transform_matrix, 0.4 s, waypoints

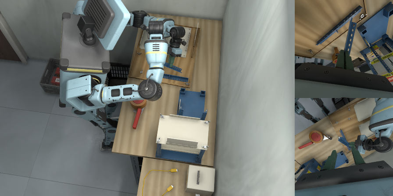R 404 3 378, 4 17 -98, 48 86 17, 46. L 493 34 147, -23 -54 -81, 43 -80 41, 3. Base. Camera 298 -1035 1778, 2 46 -89, 100 -8 -2
right matrix: -0.878 0.477 0.039 0.404 0.476 0.862 0.171 0.003 0.048 0.169 -0.984 0.378; gripper: 0.046
left matrix: 0.874 0.430 -0.227 0.493 0.257 -0.804 -0.536 0.034 -0.413 0.410 -0.813 0.147; gripper: 0.003
base: 0.000 0.000 0.000

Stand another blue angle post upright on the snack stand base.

right matrix: -0.879 0.476 0.040 0.404 0.475 0.863 0.171 0.003 0.047 0.169 -0.984 0.378
left matrix: 0.607 0.728 -0.318 0.481 0.312 -0.587 -0.747 0.017 -0.731 0.354 -0.584 0.186; gripper: 0.000
